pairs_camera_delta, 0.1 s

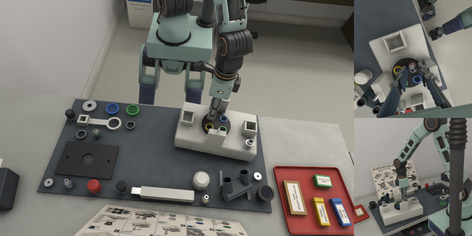R 126 -26 795, -6 56 83, 25 -80 55, 31. Base. Camera 767, 5 -56 -83

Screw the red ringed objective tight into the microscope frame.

position x=+0 y=-1 z=-1 rotation rx=+1.4 ry=-14.3 rz=-21.2 | base forward=+0 left=+0 turn_left=+0.0
